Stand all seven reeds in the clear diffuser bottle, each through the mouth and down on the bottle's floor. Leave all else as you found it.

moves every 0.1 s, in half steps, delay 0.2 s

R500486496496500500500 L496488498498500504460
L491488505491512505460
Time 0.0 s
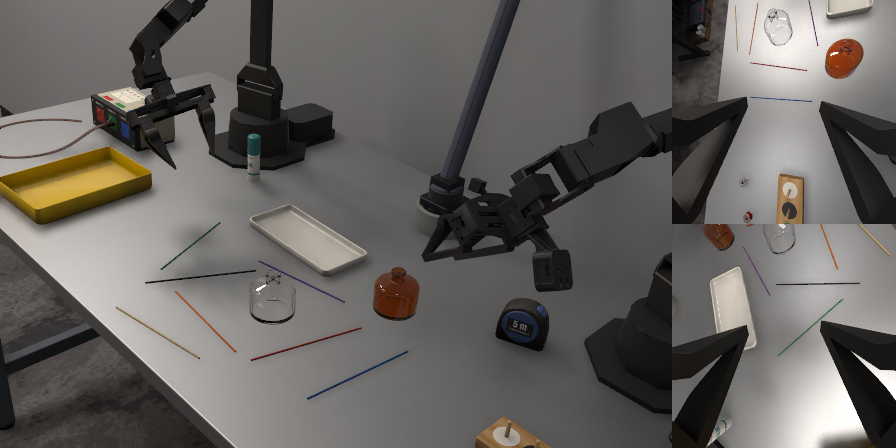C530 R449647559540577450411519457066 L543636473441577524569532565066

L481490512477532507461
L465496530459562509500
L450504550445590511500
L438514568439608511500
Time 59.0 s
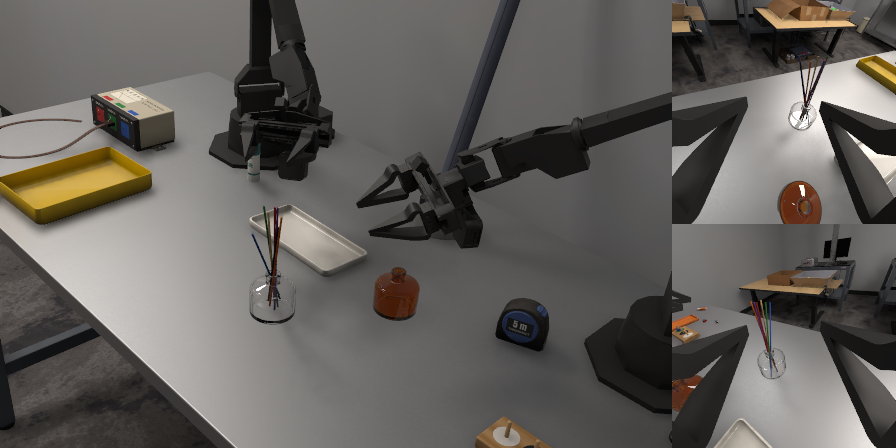C530 R486635535481519404402508520066 L518634494411541482476490597066

done
